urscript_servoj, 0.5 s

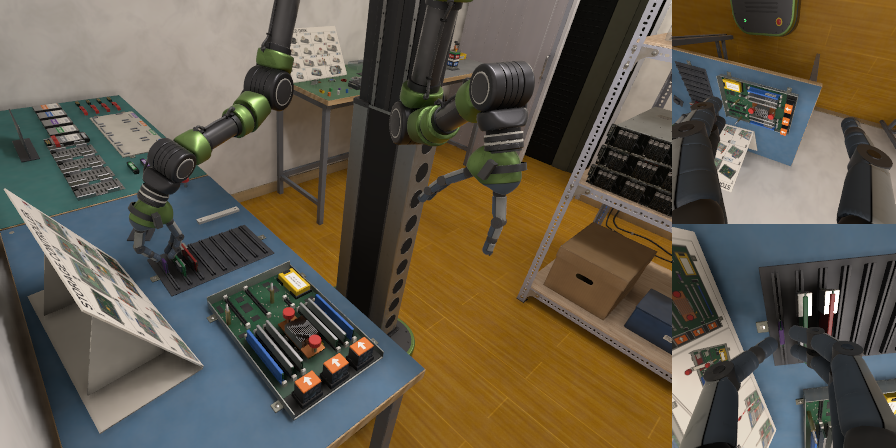R joints -14 14 69 -16 -49 -153, 585 -113 67, -6 0 -100, -99 10 6, 13, tips 0 -16 146, 12 14 147, -12 14 146. L joints 56 -15 142 -5 -100 -146, 256 425 303, 19 -26 -95, 5 97 -25, 126, tips 0 75 145, 12 -74 147, -12 -74 146. Torso joints 827. Base. Camera 872 681 702, -62 -55 -57, -70 71 7
servoj([-0.2492, 0.2376, 1.2115, -0.2748, -0.8551, -2.6761]) # right
rq_move(230) # right
set_thumb([0.000, -0.016, 0.146]) # right
set_index([0.012, 0.014, 0.147]) # right
set_middle([-0.012, 0.014, 0.146]) # right
servoj([0.9816, -0.2696, 2.4858, -0.0918, -1.7485, -2.5446]) # left
rq_move(0) # left
set_thumb([0.000, 0.075, 0.145]) # left
set_index([0.012, -0.074, 0.147]) # left
set_middle([-0.012, -0.074, 0.146]) # left
set_torso([0.827])
set_base([0.000, 0.000, 0.0000])

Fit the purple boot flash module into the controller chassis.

servoj([-0.2476, 0.2544, 1.1343, -0.2876, -0.7975, -2.6561]) # right
rq_move(250) # right
set_thumb([0.000, -0.011, 0.146]) # right
set_index([0.012, 0.009, 0.147]) # right
set_middle([-0.012, 0.009, 0.146]) # right
set_thumb([0.000, 0.074, 0.146]) # left
set_index([0.012, -0.074, 0.146]) # left
set_base([0.000, 0.000, 0.0001])
